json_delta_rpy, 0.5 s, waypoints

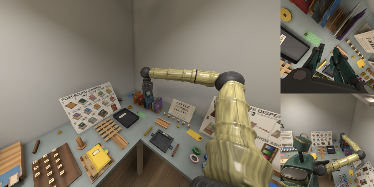R 685 -438 190, -11 -9 -99, -68 -71 14, 29. Base. Head -29 30. Camera 129 -45 634, 76 -42 -50, -49 -87 0

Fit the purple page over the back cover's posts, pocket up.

{"arm": {"position": {"x": 31.3, "y": -125.4, "z": -1.2}, "rotation": {"roll": -2.4, "pitch": 0.4, "yaw": -18.9}}}
